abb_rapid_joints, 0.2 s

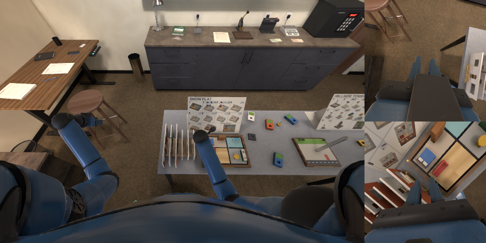R joints -21 -1 102 -18 -89 -121, 471 -141 154, 29 -22 -93, -63 -78 -1, 24. L joints 40 17 102 21 -93 -35, 535 500 302, 54 0 -84, -1 -100 0, 24. Torso joints 797. Base. Head 0 56. Camera 101 0 951, 56 0 -83, 0 -100 0
T_ROB_R: MoveAbsJ [-20.9,-1.2,102.1,-18.3,-89.1,-121.4], vmax, fine, tool0;
T_ROB_R: g_MoveTo 24.3;
T_ROB_L: MoveAbsJ [40.4,17.5,101.8,20.6,-93.0,-34.8], vmax, fine, tool0;
T_ROB_L: g_MoveTo 24.1;
Set_torso [797.2];
Set_base [0.0,0.0,0.0];
Set_head [0.0,56.0];

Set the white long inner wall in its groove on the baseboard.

T_ROB_R: MoveAbsJ [-27.0,0.9,99.4,-17.6,-86.5,-124.1], vmax, fine, tool0;
Set_base [0.0,0.1,0.0];
